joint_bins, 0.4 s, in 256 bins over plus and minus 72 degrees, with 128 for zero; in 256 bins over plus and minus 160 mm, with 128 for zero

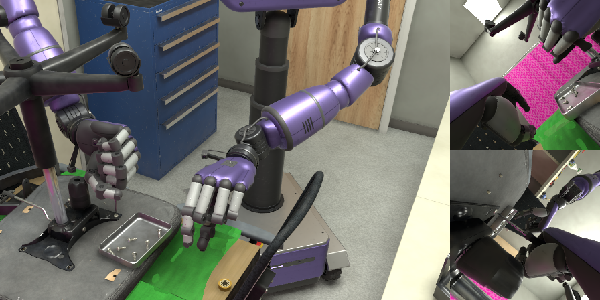R joints -5 89 -50 108 -100 -54 76, 644 -691 909, 95 -32 4, 33 94 -4, 0, tips 61 114 179, 36 73 111, 9 70 111, -18 66 103, -39 65 96. L joints 56 -19 -101 52 -39 -40 105, 754 -480 792, 57 -41 -71, -52 49 -70, 24, tips 26 -47 218, 36 -117 220, 4 -76 130, -17 -70 115, -37 -68 104. Torso joints 507. Camera 1647 -705 1605, -81 26 -52, 29 96 2

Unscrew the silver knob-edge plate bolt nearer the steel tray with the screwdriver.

128 128 128 128 127 128 129 0 128 128 128 127 128 128 128 128 128 128 128 128 128 128 128 128 128 128 128 128 128 128 36 128 128 128 128 128 128 128 128 128 128 128 128 128 128 128 128
